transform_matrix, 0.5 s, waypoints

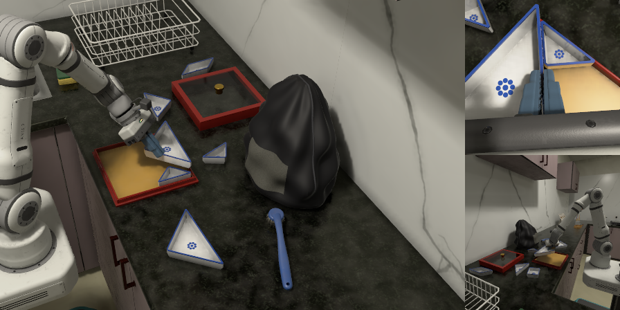R 477 105 77, 43 -47 -77, -72 -69 1, 3. Base. Camera 74 -1092 1166, 36 66 -66, 89 -45 3
matrix: 0.537 -0.724 0.434 0.477 -0.553 -0.690 -0.467 0.105 0.637 0.011 -0.771 0.077; gripper: 0.003
base: 0.000 0.000 0.000

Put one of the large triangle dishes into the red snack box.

matrix: 0.530 -0.718 0.450 0.478 -0.554 -0.696 -0.457 0.106 0.641 -0.007 -0.767 0.069; gripper: 0.000
